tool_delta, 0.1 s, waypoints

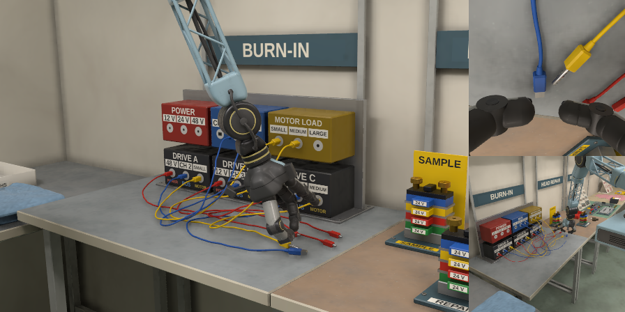R 117 435 1260, 40 91 1, 32 -16 93, 22, tips 0 -24 158, 30 124 157, 0 21 160, -30 125 157. Camera 1330, -1 20 98, 100 3 0

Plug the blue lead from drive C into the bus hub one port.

R509494517497502485501t500500500i500500500m500500500r500499500
